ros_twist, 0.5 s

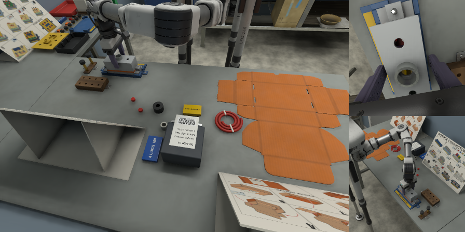R 387 -409 65, 0 0 -100, 100 -2 0, 72. Base. Camera 996 -6 524, -57 -16 -81, -18 98 -7

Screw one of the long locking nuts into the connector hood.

twist: {linear: {x: 0.001, y: -0.001, z: 0.052}, angular: {x: 0.00, y: 0.00, z: 0.00}}
gripper: {position: 0.072}
cmd_vel: {linear: {x: 0.000, y: 0.000}, angular: {z: 0.000}}
